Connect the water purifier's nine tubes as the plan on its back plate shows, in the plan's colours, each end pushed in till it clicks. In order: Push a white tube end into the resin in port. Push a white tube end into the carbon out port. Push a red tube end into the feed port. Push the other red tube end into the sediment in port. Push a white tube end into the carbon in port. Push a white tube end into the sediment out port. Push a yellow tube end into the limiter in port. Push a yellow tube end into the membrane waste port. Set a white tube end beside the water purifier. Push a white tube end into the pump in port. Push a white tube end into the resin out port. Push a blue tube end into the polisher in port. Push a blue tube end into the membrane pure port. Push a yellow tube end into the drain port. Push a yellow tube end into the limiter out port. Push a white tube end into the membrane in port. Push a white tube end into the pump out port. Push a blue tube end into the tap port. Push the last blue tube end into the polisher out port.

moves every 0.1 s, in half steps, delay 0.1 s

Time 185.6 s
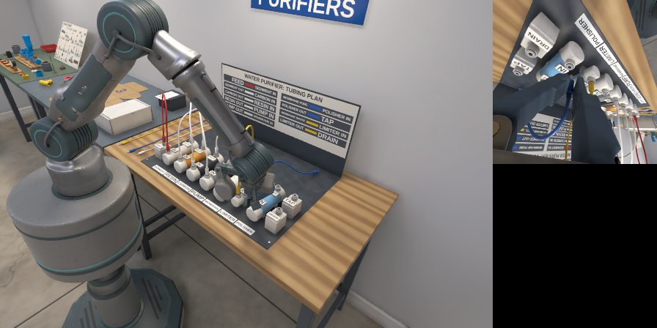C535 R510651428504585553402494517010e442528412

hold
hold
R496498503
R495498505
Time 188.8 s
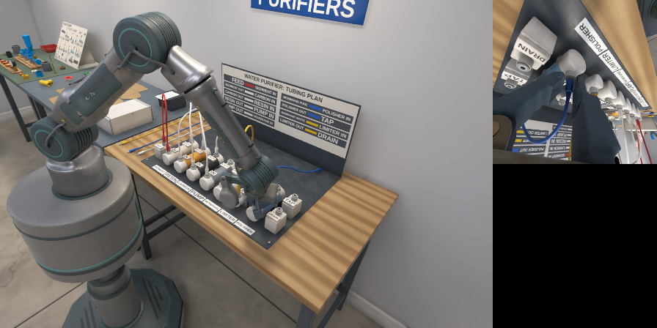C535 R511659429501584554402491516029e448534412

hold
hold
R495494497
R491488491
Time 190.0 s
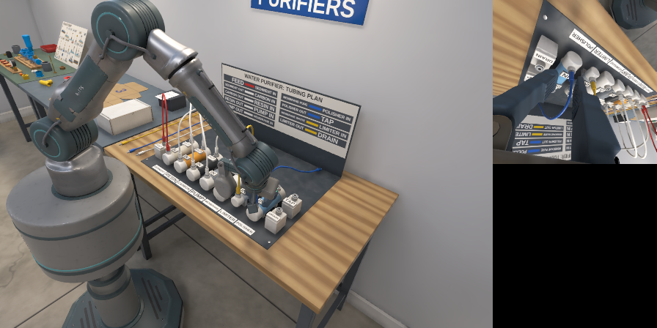C535 R513645420505586550413480544029e440527411

R559478535497574529500
R560484541501574526500
R560486546504574523500
R557488550507572522500
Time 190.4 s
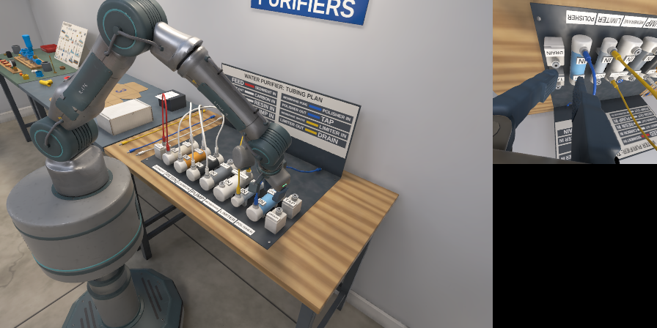C535 R526641427513588545452466581029e443528416

R556490553510572521500
R556492557509570521500
R557490559512570520500
R556492561514570518500
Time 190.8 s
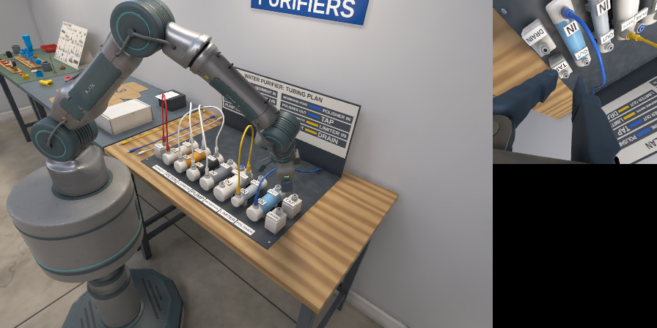C535 R540639440522588541509456589029e446530423

R553494561516570517500
R554494564517568517500
R553496564521568517500
R552500566523568516500
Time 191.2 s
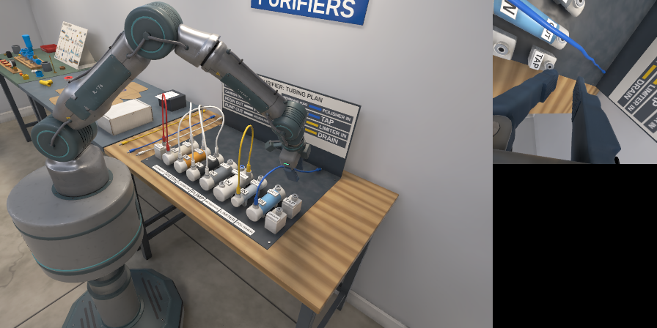C535 R550638451529587540549451572029e450533430

R552502566523568516500
R551506568526566516500
R551510568526564516500
R549518568529564515500
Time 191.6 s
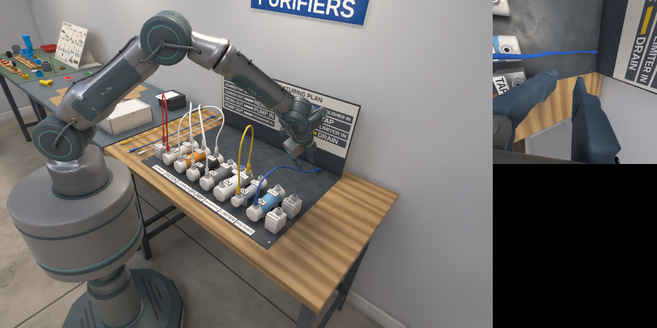C535 R561640465537585539581450531029e455539437

R546522568531566516500
R542530570534566518500
R541536569535564517500
R540546569536564518500
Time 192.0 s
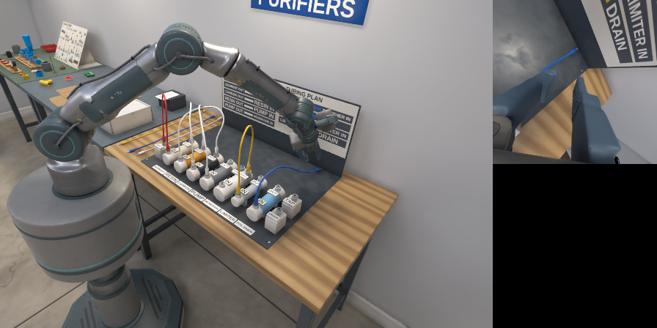C535 R571646479544581539590461481029e461548444

R536552567535562519500
R529560558530552516500
R522564548524540511500
R516562533518524505500
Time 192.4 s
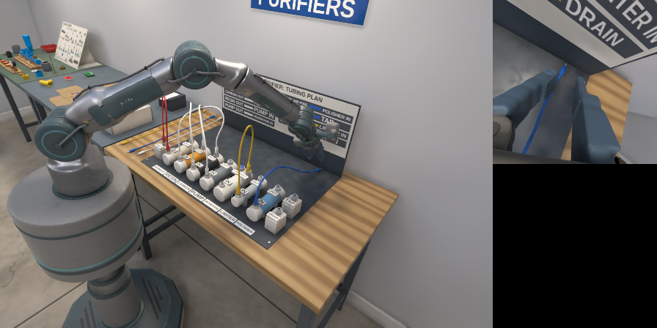C535 R579657492549578539578481440029e466561451

R509554519510512501500
R503538508
R501522504500502500500
R498512500
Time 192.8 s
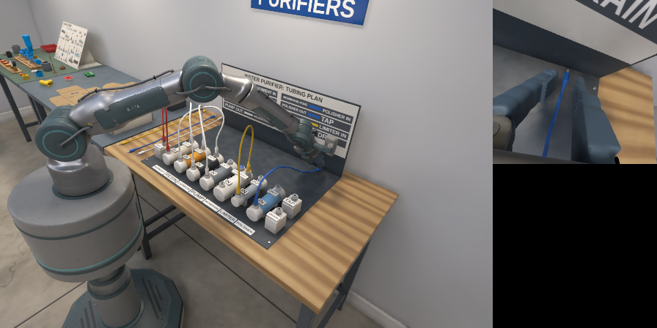C535 R581668496550577539573487433029e469568453

hold
hold
hold
hold
hold
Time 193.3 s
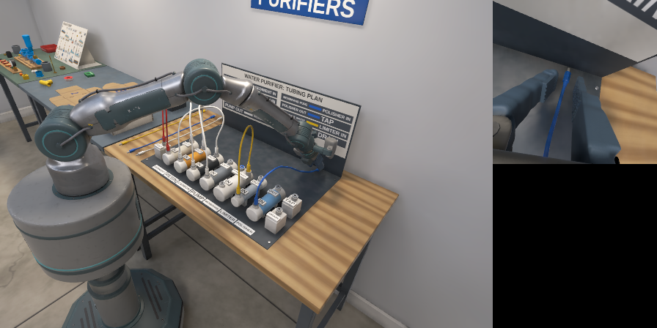C535 R581669496550577539572487432029e469569453

hold
R498498502
R499500506500498500496
R502504512502498498500
R507508517502498498493
R510514521502496498500
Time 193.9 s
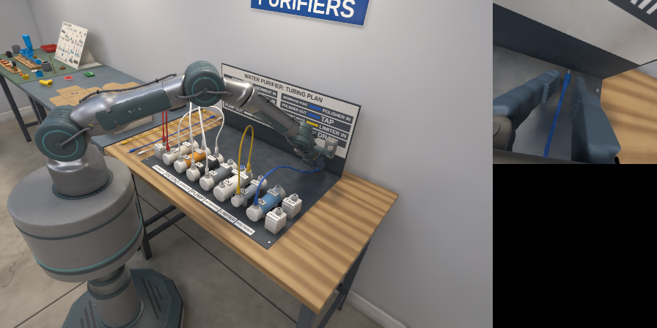C535 R583671499550576540573487433022e470572454

R509516521502496498500
R504520514502498498500
R501518506
R498518500
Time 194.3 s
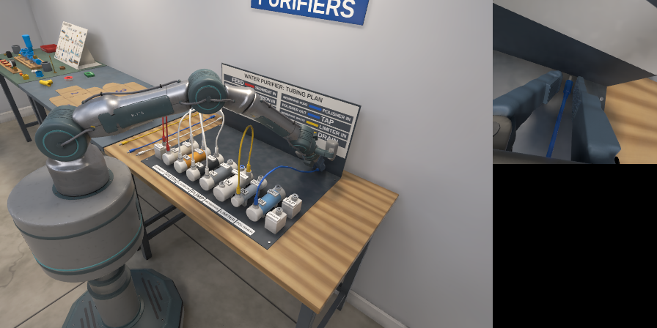C535 R584675501550576541574486434022e471578455

R498516500
R496510498
R496508498500500498477
hold
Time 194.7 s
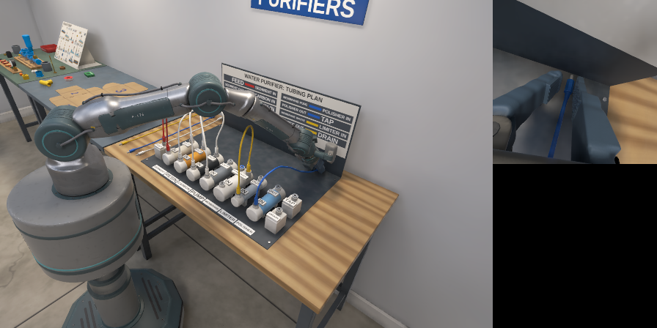C535 R585676501551575542574486434022e471579455

hold
hold
hold
hold
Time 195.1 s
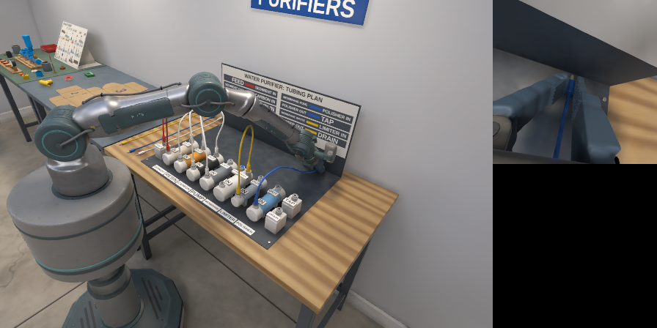C535 R585676501551575542574486434012e471579455

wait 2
R496506500
R496504500
R496496500
R494484498
R486462497498496502500
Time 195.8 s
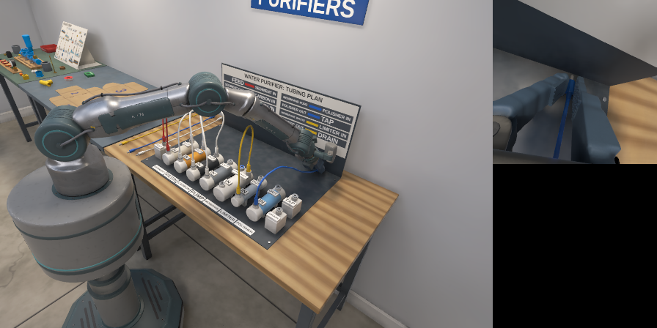C535 R585676501551575541574486434012e471578455

R474440494494492504500
R445430486487486509500
R416432477479480514500
R392434471472476517500
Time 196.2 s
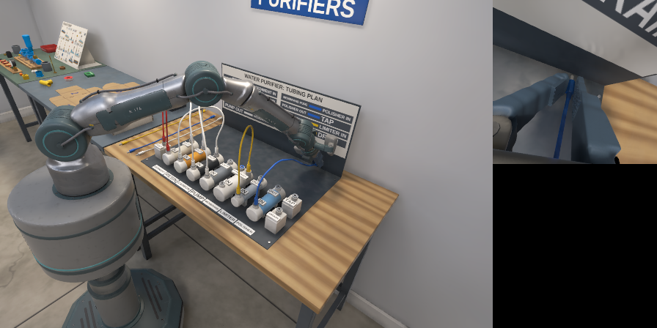C535 R577665499545580540579485441012e466563454

R381440467468472520500
R374446467465470521500
R372450468462468520500
R374450478460466518500
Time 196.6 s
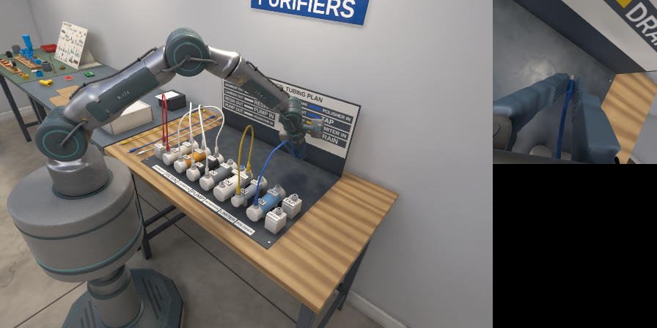C535 R551653492526593526592484464012e455543454

R375448485458464515500
R381446490453462514500
R387446491448460510500
R396452487444460508500
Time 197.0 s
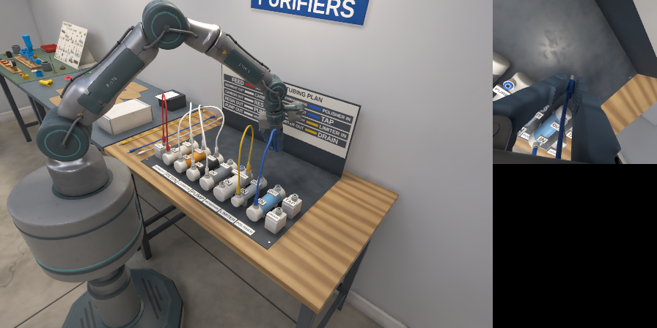C535 R530644490515599505598485490012e441529458

R401460484441462506500
R406480477441464505500
R415498473443468502500
R434524475452476502500
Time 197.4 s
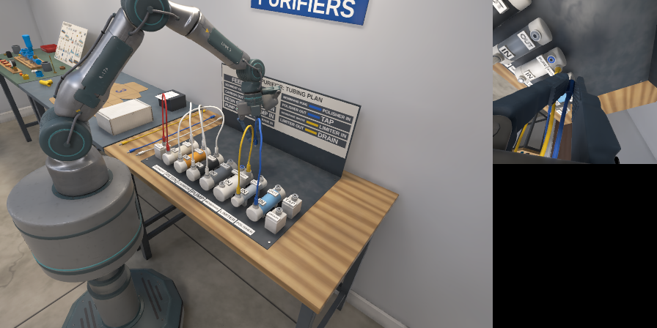C535 R508638485516593466597492524012e430524466

R455540481465482499500
R476552488479490500500
R487548496
R494536498498498499500
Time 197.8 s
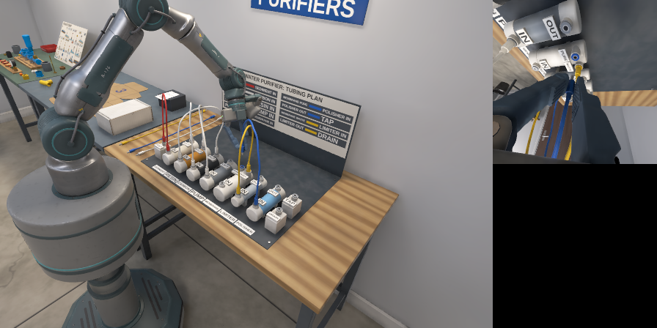C535 R502647483520585452594497533012e432528473

R496522499
R496510499500500500500
hold
hold
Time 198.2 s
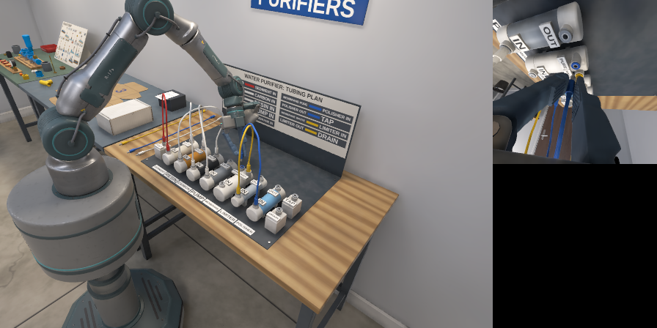C535 R501651483520585452594497533012e433530474

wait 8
R499498497
hold
hold
R499498497
hold
hold
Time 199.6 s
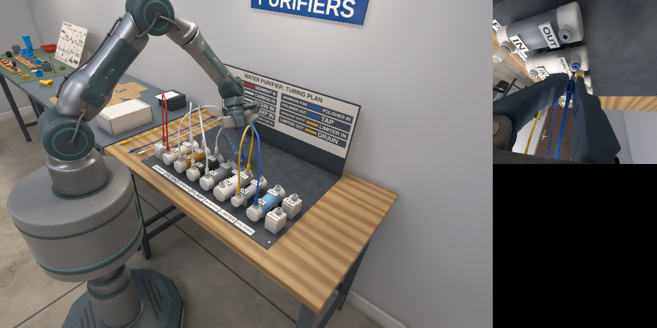C535 R502651483520585452594497533012e433530474

R500502500502500501500
R500506500504500501500
R502512501506500502500
R501516503506500502500
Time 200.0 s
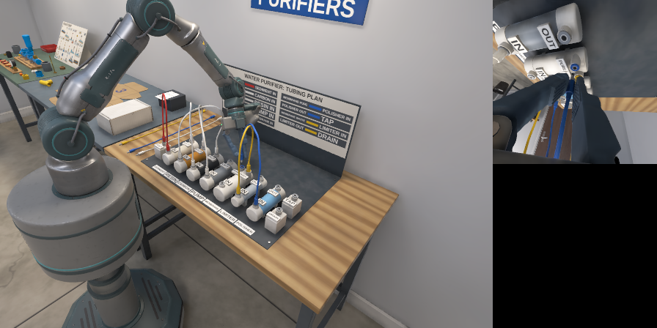C535 R502653483519586454594497533012e434530474

R500520500
R498520499503500499500
R498520499
R498520499
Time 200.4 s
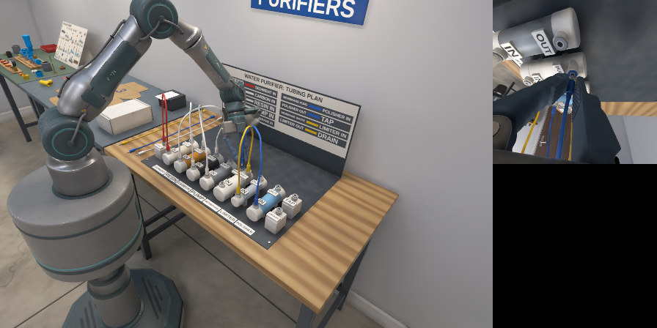C535 R502658483519587455594496533012e435532474

R498522499
R497526501
R497534501
R497538501
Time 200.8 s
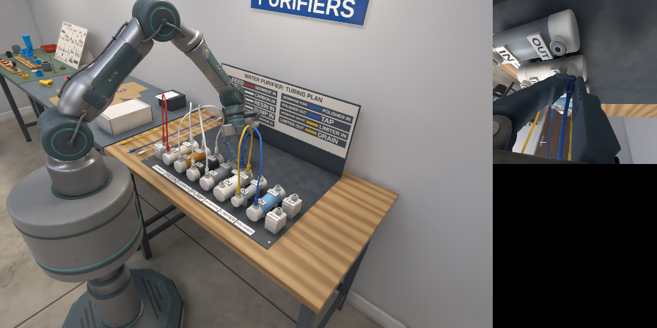C535 R502660483520586454594496533012e437534476

hold
hold
R496516499
R498504499
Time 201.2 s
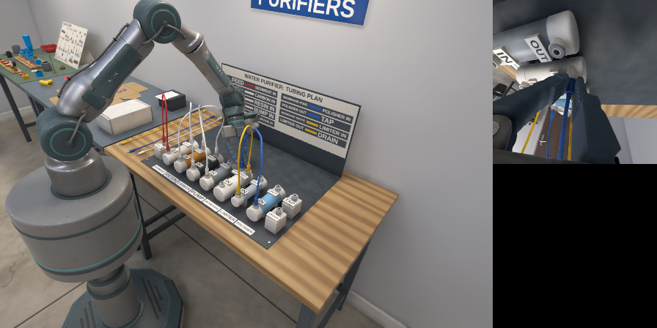C535 R502661483520586454594496534012e437535476

R498496499
R496490499
hold
hold
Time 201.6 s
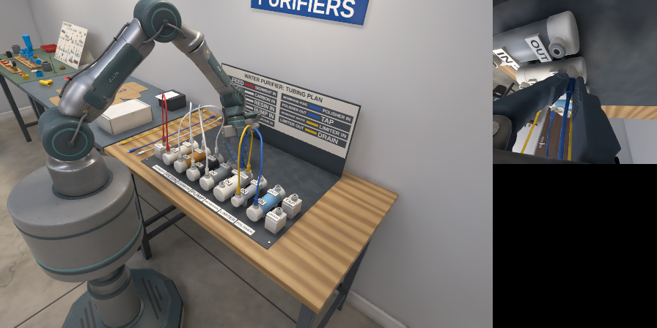C535 R502661483519587455594496533012e437534475

R498490499500500500518
hold
hold
hold
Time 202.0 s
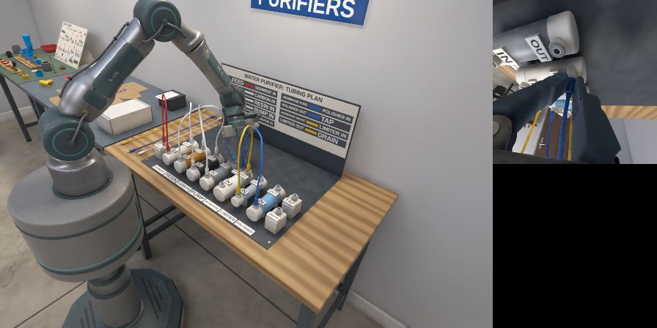C535 R502660483519587456594496533030e436533475

hold
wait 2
R497496501
R497494503
R498488510
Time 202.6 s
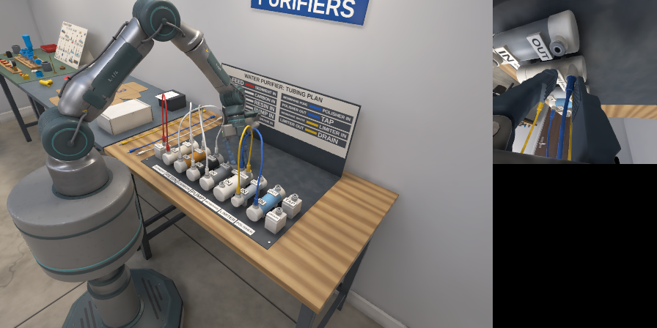C535 R502660483519587455594496533030e436533475

R500482517
R497474526
R493468538499498502500
R485462565501494504500
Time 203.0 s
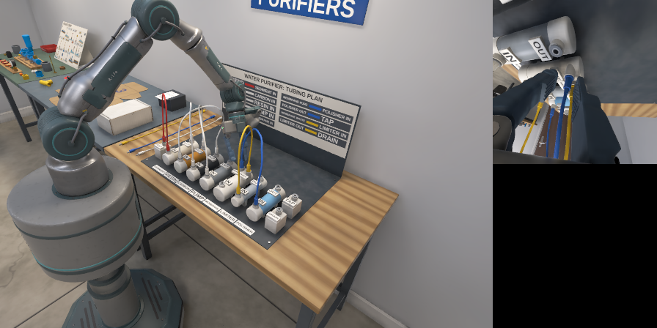C535 R502656488519587455594497533030e434532477

R476460589502490511500
R460464613502482518500
R443470622502474527500
R426480616502466531500
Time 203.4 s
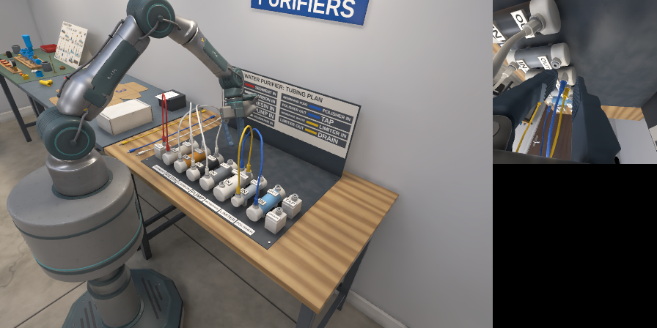C535 R496649507515589458590505543030e429534484

R417488604502462537500
R405496591503458540500
R399498583504456543500
R394502572505456542500
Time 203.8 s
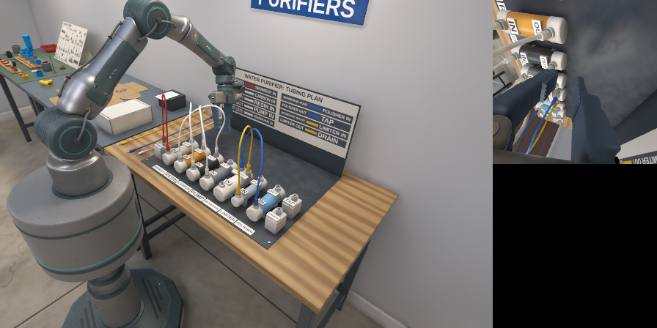C535 R478647529503592461571526566030e424537493

R391502564504454544500
R386502554506454545500
R383502547506454545500
R379502539506456546500
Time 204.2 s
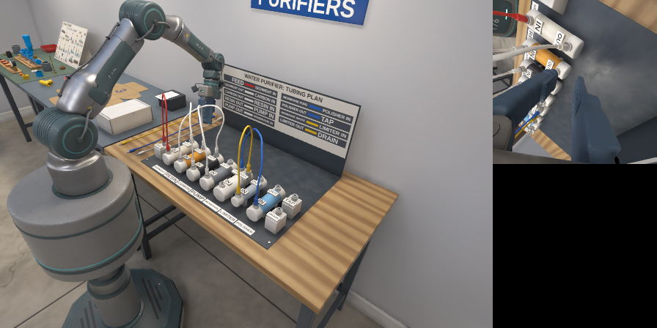C535 R456647543488592462536540585030e418539499

R377502532506456546500
R375500522508458549500
R373498514507460551500
R371498507506462550500
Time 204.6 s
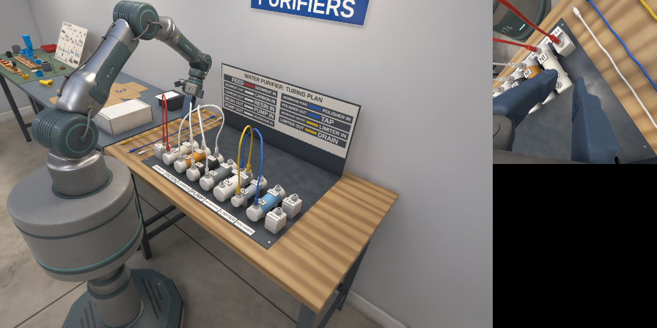C535 R430648549472587460494541591030e411540504

R371500503507462549500
R373502499508462550500
R373506496508464552500
R374512495510464555500
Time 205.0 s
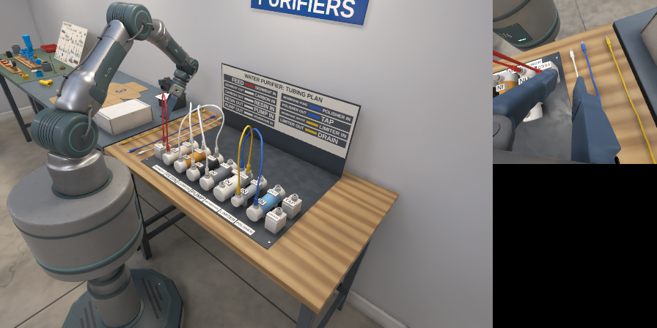C535 R401648551454575452453525585030e404543510

R374516496511464555500
R376526494512466554500
R381536494513470553500
R400546496515476543500
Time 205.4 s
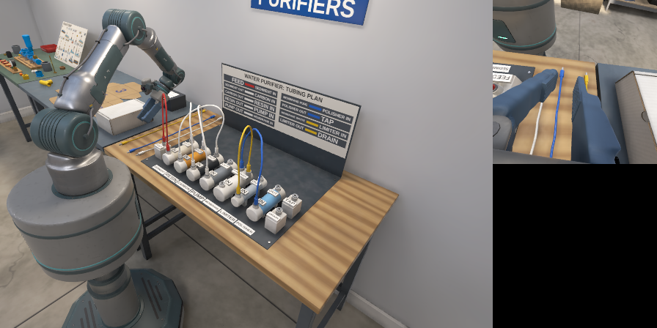C535 R378653551443561445431500572030e396551518

R422552488510484535500
R449554483507490522500
R472552486504496512500
R488540488
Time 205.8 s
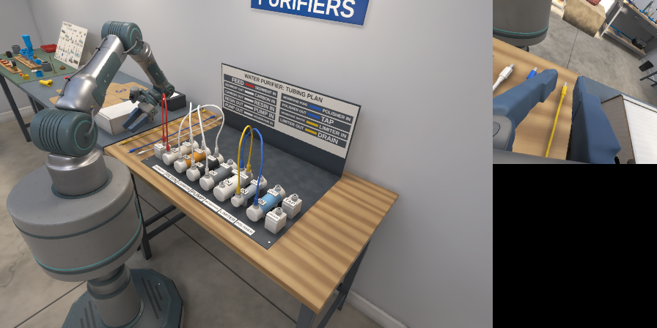C535 R364664549437552442425480563030e392561523

R494526492
R498512496
R498504498
hold
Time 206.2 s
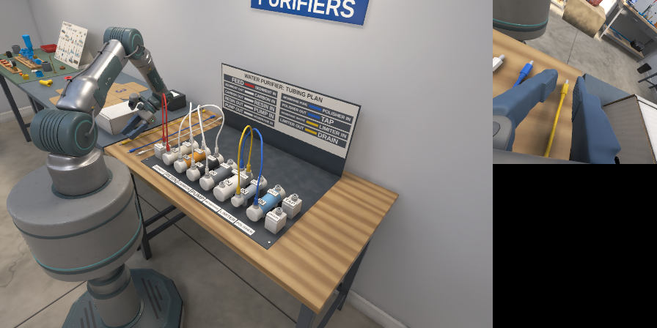C535 R362669548437551442425479563030e392563524

hold
R500498496
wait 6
R502496496
hold
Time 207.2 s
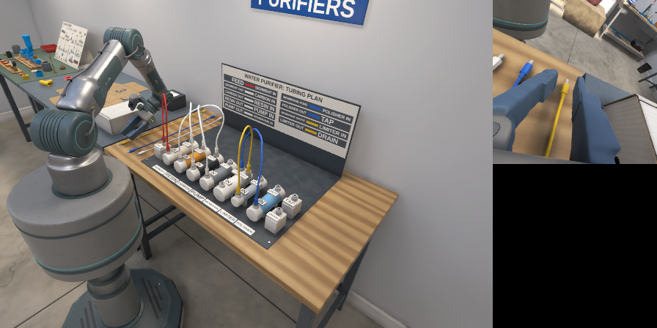C535 R363669548437552442425479563030e392563524

hold
hold
R498500496
R496504494500500500494
R491512491
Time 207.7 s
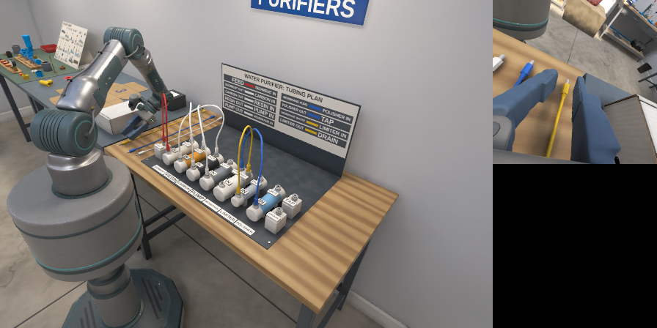C535 R362670547437552442425479563030e392563524

R487518487500500500492
R487524489
R491526490502502500500
R498524494
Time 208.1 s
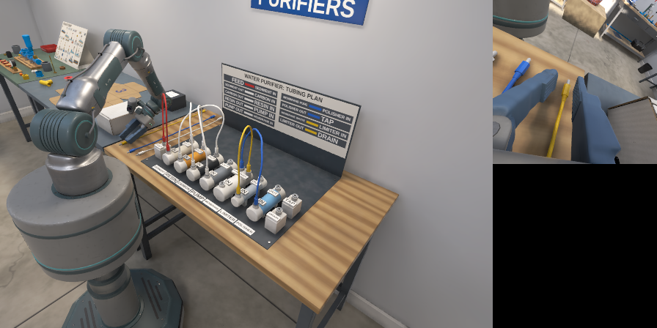C535 R360675546437551442425479563027e391566526

R500520496
R500512498
R498508498
R498508498502500500478
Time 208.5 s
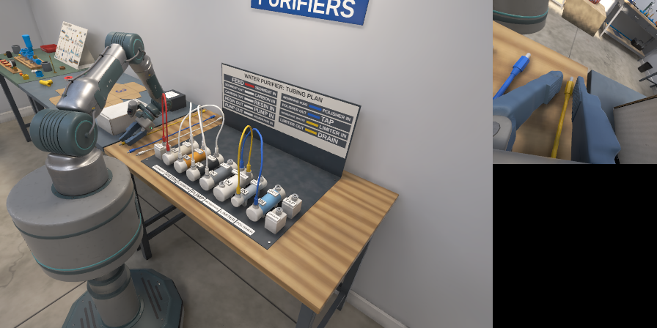C535 R360677545436552443426480564022e391567526

hold
hold
hold
hold
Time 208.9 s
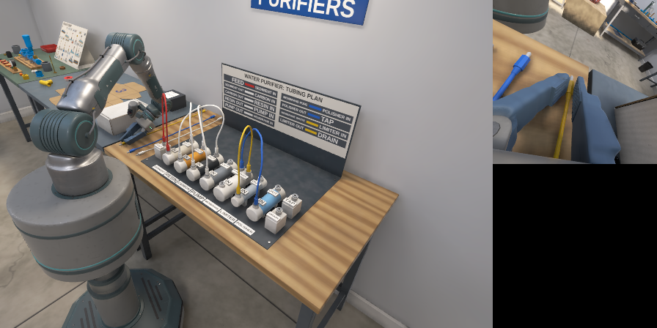C535 R360677545436552443426479564011e392568526

hold
hold
R498498500
R498490500
R498476498
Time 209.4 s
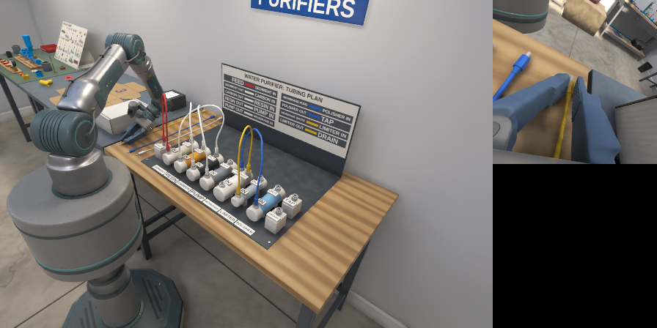C535 R360677546436552443426479564011e392567526

R506454495504496500500
R513434493508494497500
R529412488515488494500
R541398482523482492500
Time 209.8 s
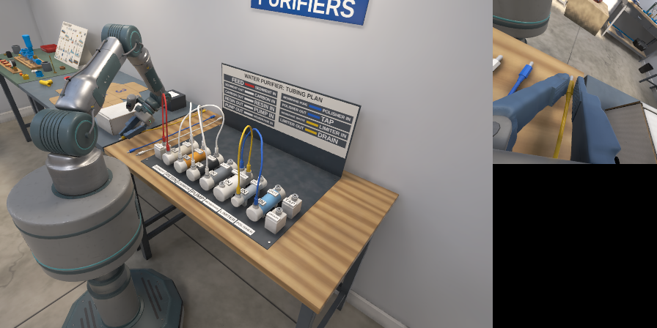C535 R364662544441558444422476557011e391555521

R558392476530476489500
R570396474534474487500
R583406476536476485500
R594418483539478484500
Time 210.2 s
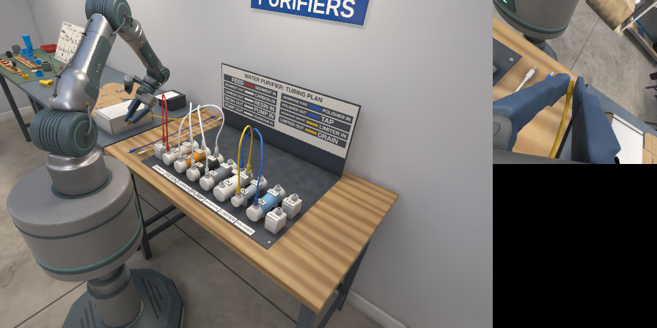C535 R377644540454574451413472540011e391532504

R606430491540480483500
R616438499540484482500
R626448507539488481500
R631452509539490480500
